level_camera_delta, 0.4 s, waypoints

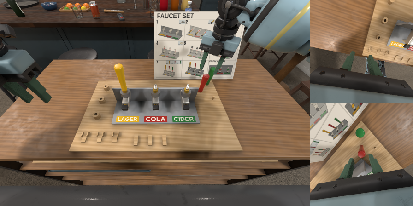R 215 293 415, 0 100 0, 85 0 -53, 44. L -317 246 219, 0 100 0, 100 0 0, 40. Base. Head 0 51. Camera 437, 0 78 63, 100 0 0

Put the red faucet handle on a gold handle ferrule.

R502581501500495500500 L500500500500500500500 B500500500
